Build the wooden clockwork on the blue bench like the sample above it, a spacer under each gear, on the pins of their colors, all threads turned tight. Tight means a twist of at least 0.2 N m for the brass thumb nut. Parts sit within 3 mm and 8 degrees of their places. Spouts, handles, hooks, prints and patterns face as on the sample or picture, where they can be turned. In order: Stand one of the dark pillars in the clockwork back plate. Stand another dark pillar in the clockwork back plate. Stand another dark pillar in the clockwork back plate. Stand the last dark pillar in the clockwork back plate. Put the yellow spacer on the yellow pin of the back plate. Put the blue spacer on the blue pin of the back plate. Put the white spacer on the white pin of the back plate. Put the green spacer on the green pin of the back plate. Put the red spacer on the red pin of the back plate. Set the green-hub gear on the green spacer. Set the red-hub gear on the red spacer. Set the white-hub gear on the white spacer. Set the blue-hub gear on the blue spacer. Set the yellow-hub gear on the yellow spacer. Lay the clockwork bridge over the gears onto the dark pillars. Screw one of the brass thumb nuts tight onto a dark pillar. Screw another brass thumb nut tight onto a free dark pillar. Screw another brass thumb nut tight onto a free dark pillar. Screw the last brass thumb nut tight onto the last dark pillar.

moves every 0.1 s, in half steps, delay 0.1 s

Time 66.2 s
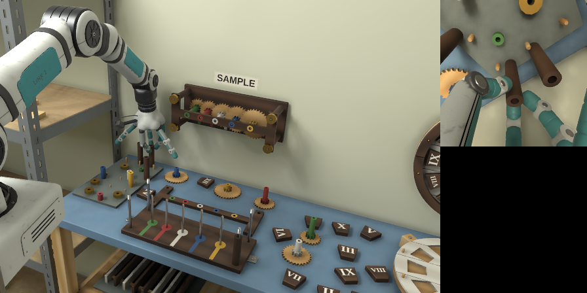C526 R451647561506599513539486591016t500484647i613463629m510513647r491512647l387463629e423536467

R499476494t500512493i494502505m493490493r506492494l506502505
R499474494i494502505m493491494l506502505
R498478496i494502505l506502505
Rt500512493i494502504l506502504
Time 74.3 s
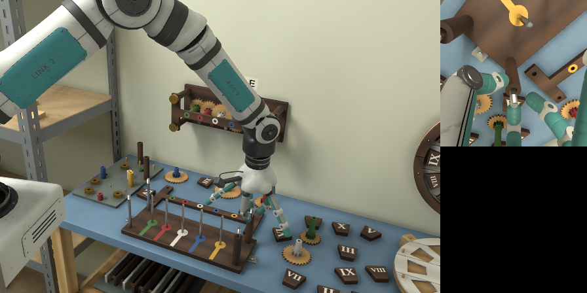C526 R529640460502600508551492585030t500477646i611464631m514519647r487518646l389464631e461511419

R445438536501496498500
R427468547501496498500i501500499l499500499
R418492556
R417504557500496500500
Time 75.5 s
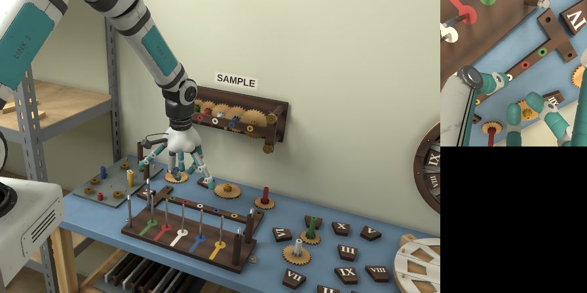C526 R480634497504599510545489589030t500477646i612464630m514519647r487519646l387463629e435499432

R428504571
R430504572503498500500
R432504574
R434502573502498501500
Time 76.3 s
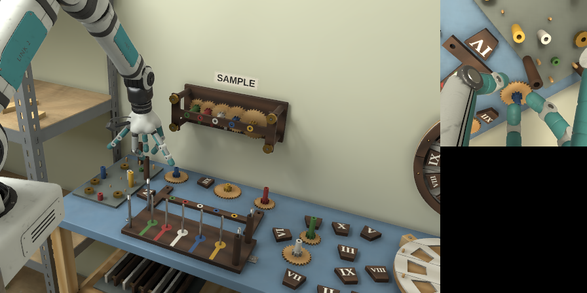C526 R450637531505599512541487590030t500477646i611464631m514519647r487519646l387463629e422508448

R446504582
R456508587503498500500
R477512590
R496514588502498501500
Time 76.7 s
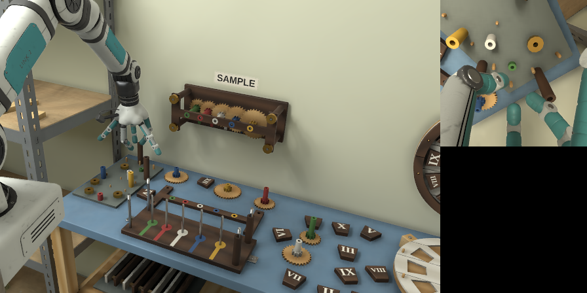C526 R438638550506599512540486591030t500477646i611464631m514519647r487519646l387463629e417517458

R510512570
R514508548
R511502526
R505500506
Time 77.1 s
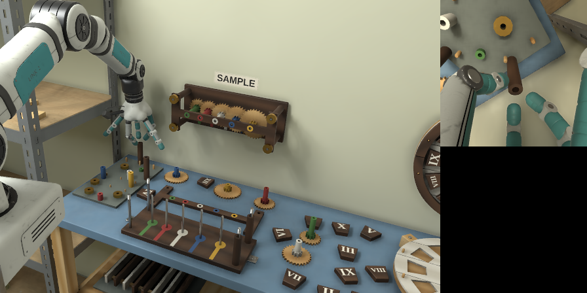C526 R440641565505599512540487591030t500477646i611464631m514519647r487519646l387463629e417533467

hold
hold
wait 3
R504498498
hold
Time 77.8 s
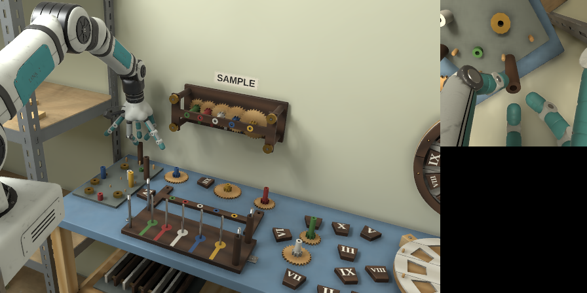C526 R440641565505599513540486591030t500477646i611464631m514519647r487519646l387463629e418534467

R502498497
hold
hold
R500510497
R498522496501498498500
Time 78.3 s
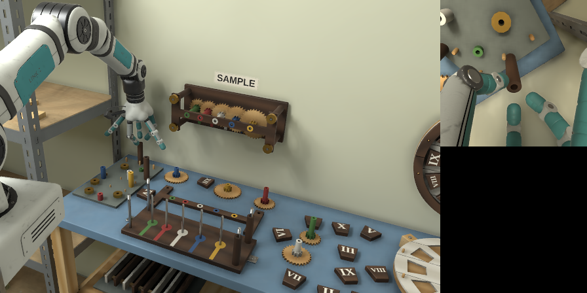C526 R440641565505599513540486591030t500477646i611464631m514519647r487519646l387463629e418534467

R497524498
R500520500t500501500m498498499r500499500
R503512500t500505500m496495499r502497500
R502504497
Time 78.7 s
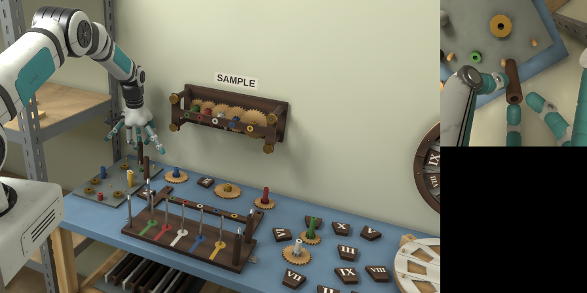C526 R440646565506599513539486591029t500478646i611464631m514518647r487518646l387463629e418537468

Rt500505500m497496500r502497500
Rt500505500m497497500r502496500
Rt500505500m497497500r502497500
Rt500505500m497496500r503496500
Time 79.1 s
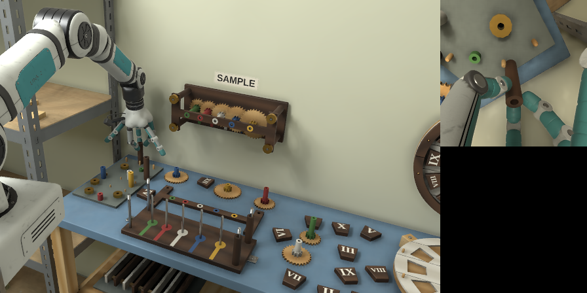C526 R440647565506599513539486591019t500484647i611464631m510514647r489515646l387463629e418537468

Rt500503498m499497498r502498498l501500501
Rt500509494i499500501m495492495r505493495l504501504
R500488497t500515490i496501503m492488491r508489492l506502505
R499476494t500516489i494502505m491488491r508489492l506502505
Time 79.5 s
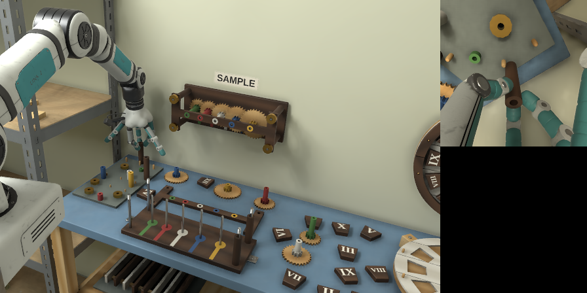C526 R440647565506599513539486591015t500486647i611464631m509512646r490513646l388464630e418537468

R499474494t500515490i494502505l506502505
R501478496t500515491i494502505m491489492l506502505
Ri494502505l506502505
R501494498l506502504
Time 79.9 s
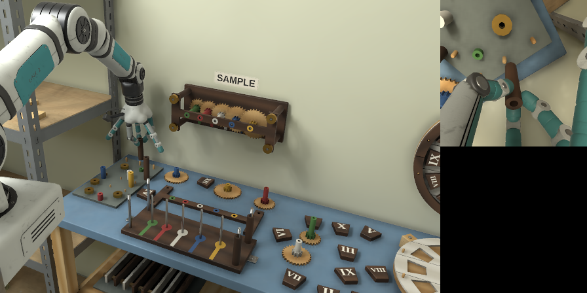C526 R440643565506599513539486591013t500487646i604466637m509512646r490513645l395466636e417534467

Rl506502504
hold
R499494494l505502503
R496482479
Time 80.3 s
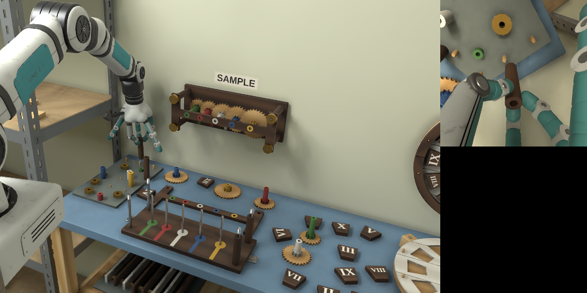C526 R440642565506599513539486591013t500487646i600468640m509512646r490513645l402468641e417534467

R493470460
R495464436499500502500r509490493l503501501
R501464416
R506472402l503501501
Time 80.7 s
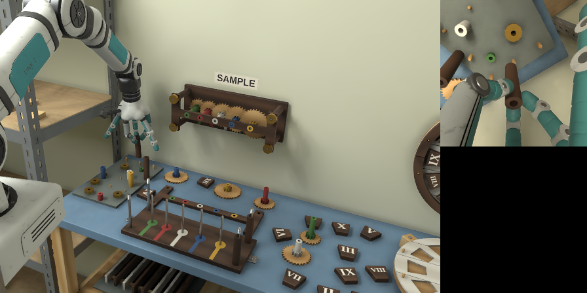C526 R439637557506599513539486591013t500487646i600468640m509512646r490513645l407470643e417523462

R510480397497500500500l503501501
R513484397496500502500
R514484398
R512480398
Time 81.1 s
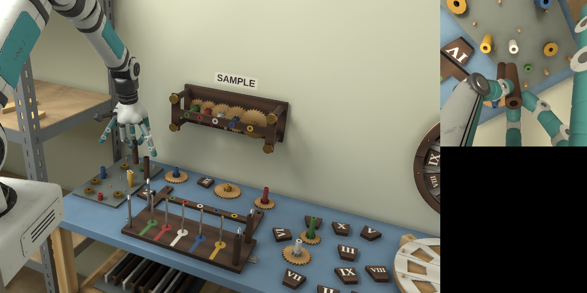C526 R441632535505599512539487591013t500487646i600468640m509512646r490513645l410471645e417507449

R512476398497500500500
R513474400496500502500
R515474401
R512470401
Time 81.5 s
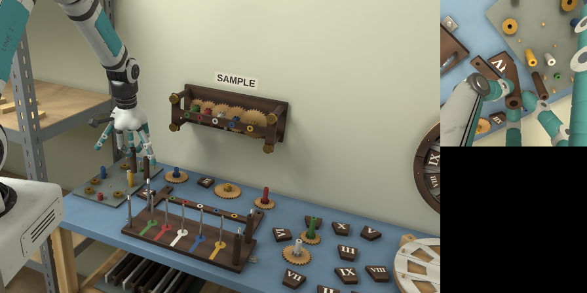C526 R443628512504599511539488591013t500487646i600468640m509512646r490513645l411471645e417495435

R511468403497500500500
R511466403496500502500
R512466404m490489491
R513468407
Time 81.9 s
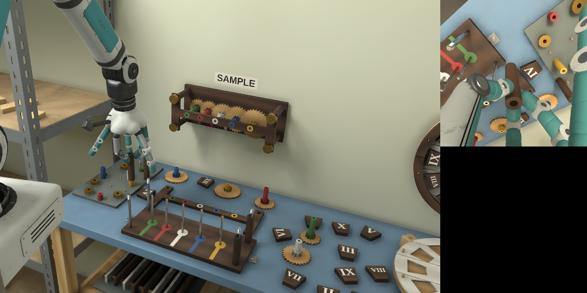C526 R446621491503599510539490591013t500487646i600468640m509512646r490513645l411471645e415486419

R511476413497500500500
R508490433
R505504456
R503506480
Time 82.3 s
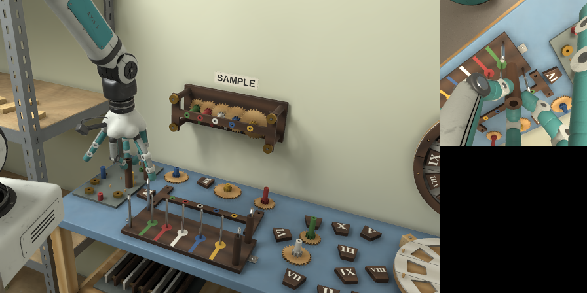C526 R448616472503600509539490592013t500487646i600468640m508512646r490513646l411471645e411481405

hold
hold
hold
R501500498499500502500
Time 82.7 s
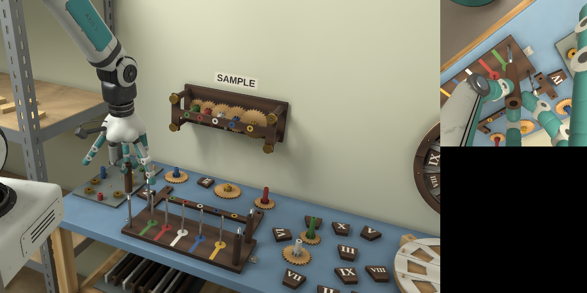C526 R449617470503600509539491592013t500487646i600468640m508512646r490513646l411471645e411481404

R501502498
R501506498
R501508498
R502510497
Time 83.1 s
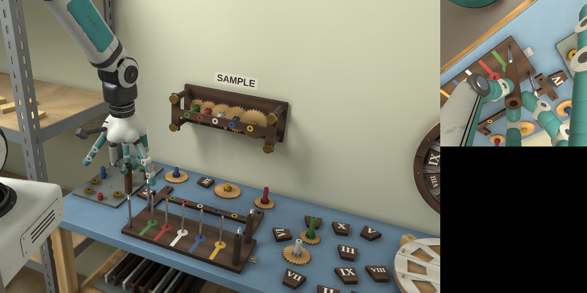C526 R449618470502600508539492592013t500487646i600468640m508512646r490513646l411471645e411481405

R500510497
R500510497
R500510497
R501508498
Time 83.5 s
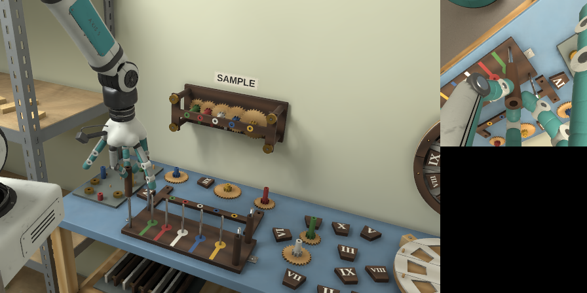C526 R449620470502600508539492592013t500487646i600468640m508512646r490513646l411471645e412482407

hold
hold
hold
R498520499498500499500
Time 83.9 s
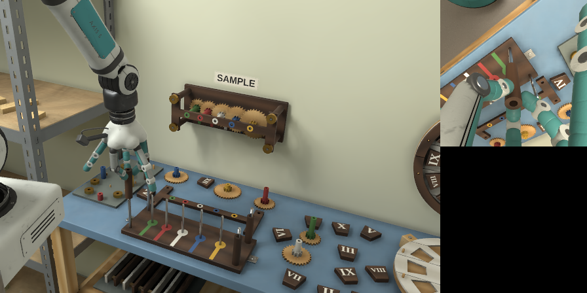C526 R449622470502600508539492592013t500487646i600468640m508512646r490513646l411471645e413482408

R498544499
R500560500
R501568498
R500568497
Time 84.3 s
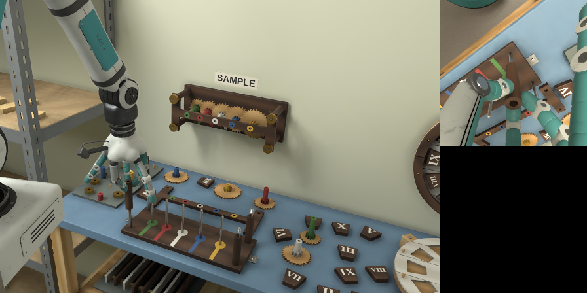C526 R449632470503600507539493592013t500487646i600468640m508512646r490513646l411471645e417485414

R500564497501500498500
R500548497
R500530497t500511494m492492494r507492495
R501516498t500504498m497497498r502497498
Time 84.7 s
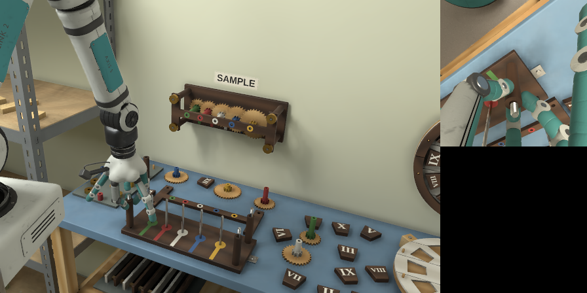C526 R448645470503600507539492592013t500487646i600468640m508512646r490513646l411471645e423491425

Rt500499500m501500500r500501500
hold
R498498499m500501500r500501500
Rt500500499m500501500r499501500
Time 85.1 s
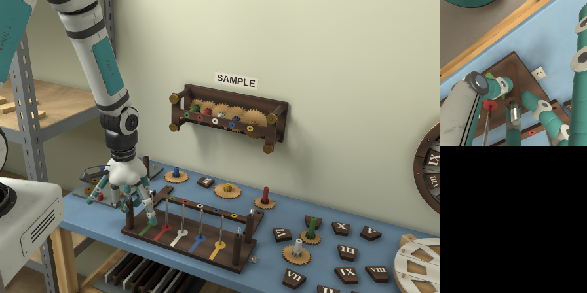C526 R449646470503600507539492592017t500485646i600468640m510513646r489514646l411471645e424492427

Rt500497500i501500499m502503500r498503500l498499499
Rt500493500i505498496m504505500r496505500l491497496
Rt500493500i508497494r497504500l487496493
Rt500496500i509497493l487496492
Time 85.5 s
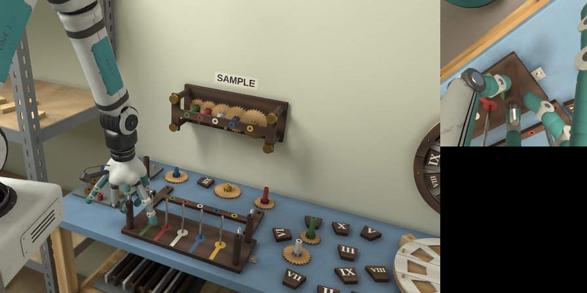C526 R448646470503600507539492592026t500480646i602467638m512516646r487518646l405469642e424492427

R501492498i508498493r500500501l488496491
R501472498l489496491
R500448500i504499496
R501426516500502500500l495498496
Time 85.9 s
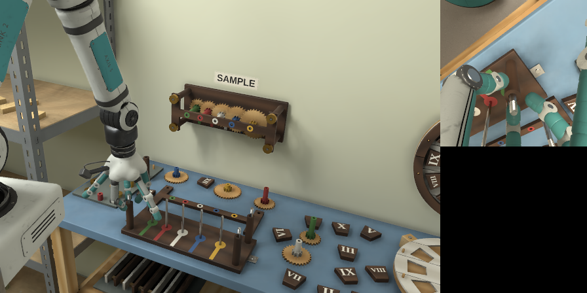C526 R449642470503600507539492592030t500477646i609465633m513518646r486519647l391465632e423491425

R501420538497504500500
R502450570496504502500
R503490595498506503500
R505518606498506503500
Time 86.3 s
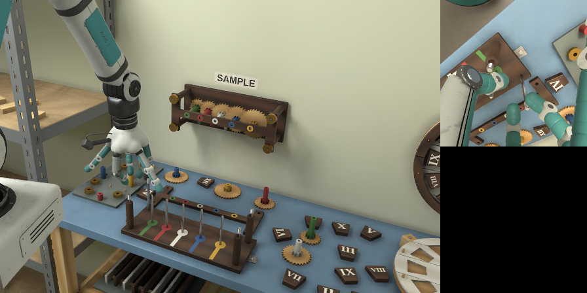C526 R449629481503600506542494591030t500477646i609465633m513518646r486518647l387463629e418487419

R505528606496506502500
R504528604499506502500
R503524602499506502500
R504518604499506502500
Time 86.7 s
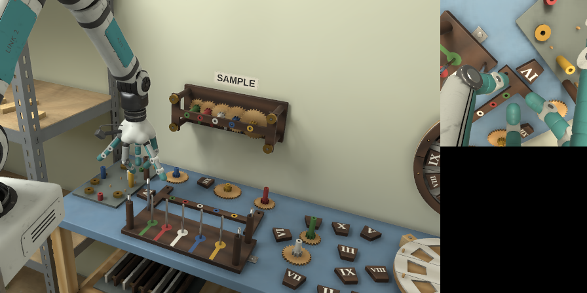C526 R449635506502600503546497589030t500477646i609465633m513518646r486518647l387463629e421497437

R503512605499506502500
R503510602499506502500
R503512595499506502500
R503514572
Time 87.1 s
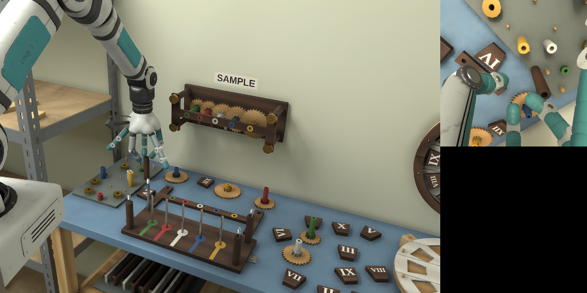C526 R450639529500600500550500586030t500477646i609465633m513518646r486518647l387463629e423511451

R502514547500502500500
R502506521
hold
R501498498
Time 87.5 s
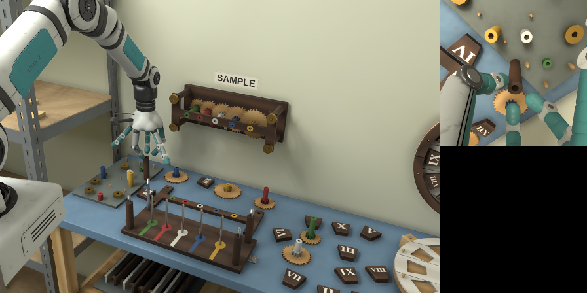C526 R450641538500600499552501586030t500477646i609465633m513518646r486518647l387463629e424521458

hold
R501500498
R500510497502502501500
R498522499
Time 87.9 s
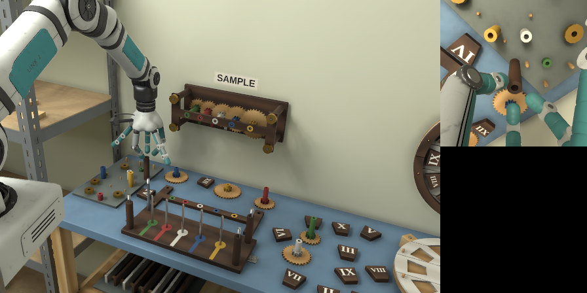C526 R450642538500600500552500586030t500477646i609465633m513518646r486518647l387463629e424521458

R498524499503500500500
R498520499m499499501r502498500
R500512497t500504501m497497501r503496500
R501504498m497496500r504496500
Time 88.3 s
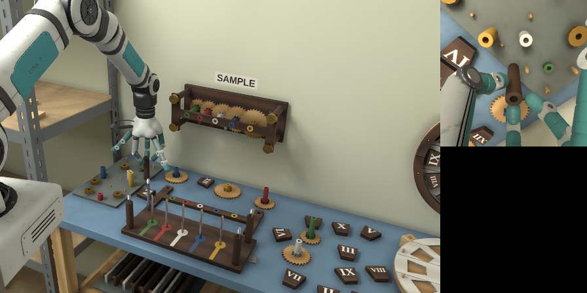C526 R450647538500600501552499585029t500477646i609465633m513518647r487517647l387463629e424523460

Rt500505500m496495499r504495499
Rt500506499m496495499r504495499
Rt500506500m497495500r503495500
Rt500500499m498498500r499500500
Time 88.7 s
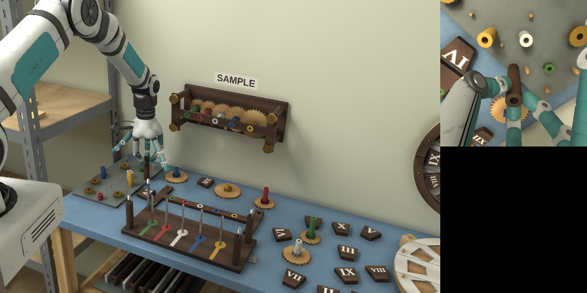C526 R450647538500600501552499585017t500483647i609465633m509513647r491513647l387463629e424523460

Rt500506496i502499498m497495496r503495496l501500501
R500498497t500513492i499500500m493491493r507490493l504501503
R500488497t500518490i496501503m492488491r510488491l507502506
R500476497t500517490i495502504m492489492l506502505
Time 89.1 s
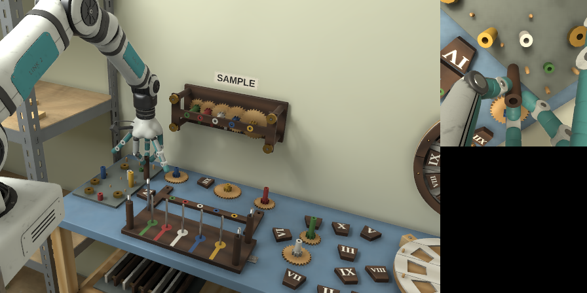C526 R450647538500600501552499585014t500484646i607465634m508511646r492512646l390464632e424523460

R500474497i496501503r508488492l506502505
R501480498t500515491l506502505
R501488498i499500500m491489492l506502504
Rl506502504
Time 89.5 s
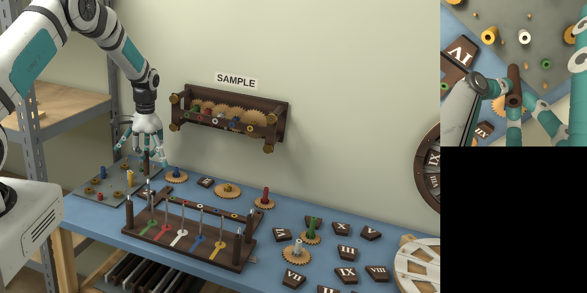C526 R450642538500600501552499585013t500485646i599468640m508511646r492512646l397466638e424521459

hold
Ri503499498l505502503
R499494494
R496476485l504502503
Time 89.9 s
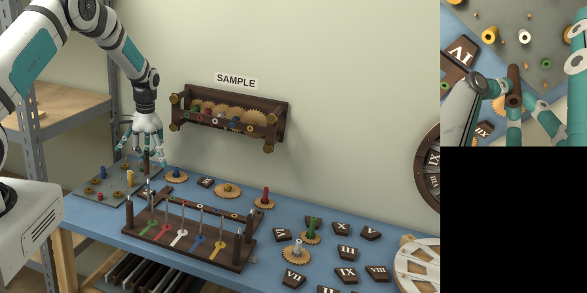C526 R450642538500600501552499585013t500485646i596469643m508511646r492512646l404468642e424521458

R493456472l504501502
R493438452500504500500
R496430432500508500500l501500500
R507436418499512502500l501501500
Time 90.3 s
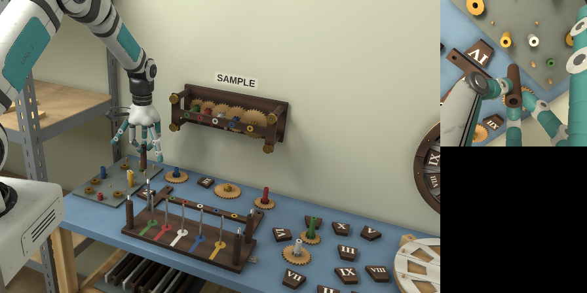C526 R448632531500600501554499584013t500485646i598468642m508511646r492512646l408470644e422512452

R520450407499516502500l502501501
R528462403500518500500
R529468402498518499500
R528470403497518500500
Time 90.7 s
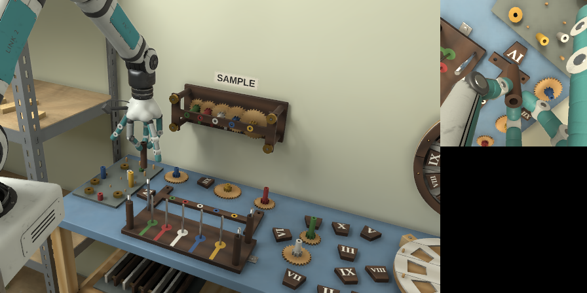C526 R453622510500600502564499577013t500485646i598468642m508511646r492512646l410471645e421497437

R526474409499518502500
R522484428500514500500
R513494452498508499500
R507500478497504500500
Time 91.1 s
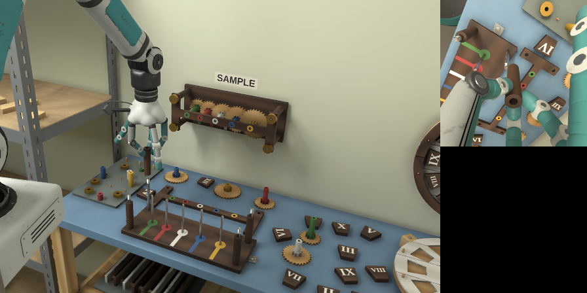C526 R458617493500600502572499569013t500485646i598468642m508511646r492512646l410471645e421490424

hold
hold
hold
hold
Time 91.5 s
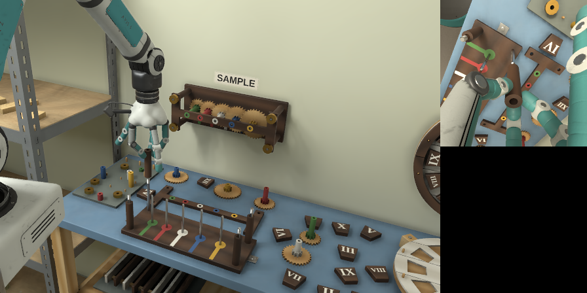C526 R459618491500600500573500568013t500485646i598468642m508511646r492512646l410471645e421489423

R500500497
R501504498
R501508498m491490492r508487491l501500500
R501510498
R500510497
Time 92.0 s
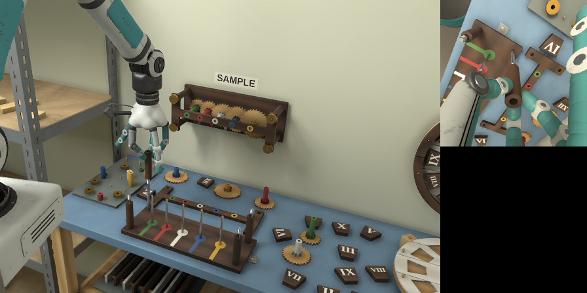C526 R459619491500600500573500568013t500485646i598468641m508511646r492512646l411471645e421490424

R500510497
R500508497
hold
hold
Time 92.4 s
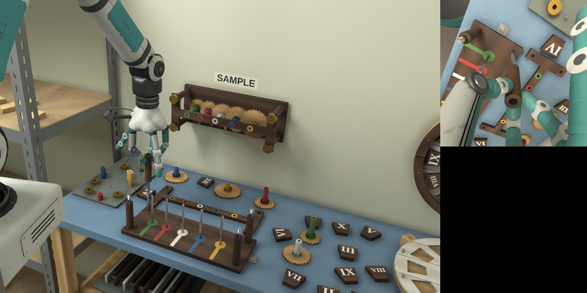C526 R459621491500600500573500568013t500485646i598468641m508511646r491512646l411471645e422490425

R500520497
R500544497500500497500
R501560498
R501566498
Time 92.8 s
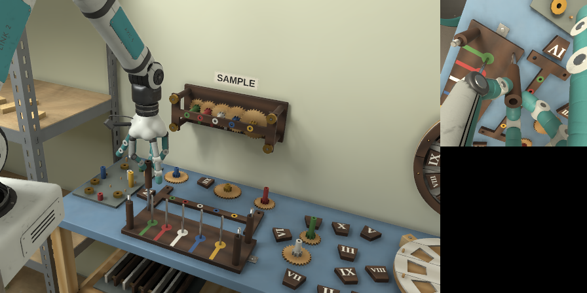C526 R459628491501600500573499568013t500485646i598468641m508511646r491512646l411471645e423492428

R501568498500500500500
R500564497
R500548497
R501530498t500512494i501500499m493493495r506490494
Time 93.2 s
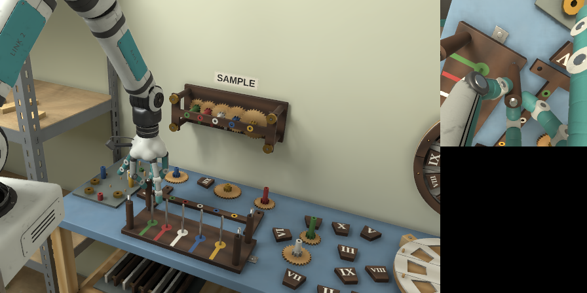C526 R459643491501600499573500568013t500485646i598468641m508511646r491512646l411471645e428499436

R500516497t500504498i501500500m498497498r502497498
Rt500499500m500501500r500501500
hold
R501496498m500501500r500500499
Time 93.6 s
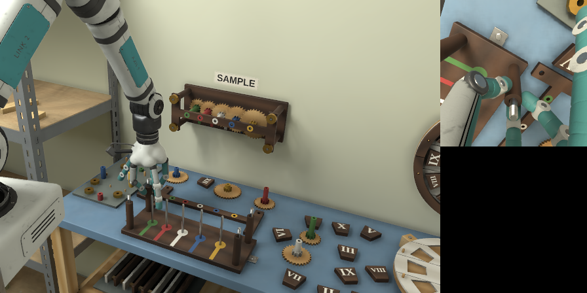C526 R459646491501600500573500568016t500483647i597468642m509513646r491513646l411471645e429501438

Rt500500499i499500501m500501499r499500499
Rt500497499m502502499r498502499
Rt500494500i505498497m504505500r496505501l492497496
Ri508497494r497505501l485495491
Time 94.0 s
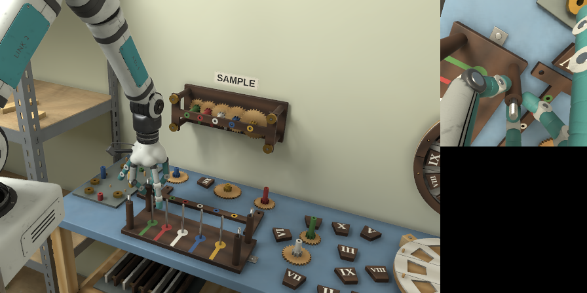C526 R459646491501600500573500568020t500481646i598468642m510514645r490514645l411471645e429501438

R500494497t500499501i509497493m502502501r499502501l484495490
R498472499500498500500t500501500i506498495l486496490
R496450505500492500500i509497492l490497493
R483444530500482500500l493498495
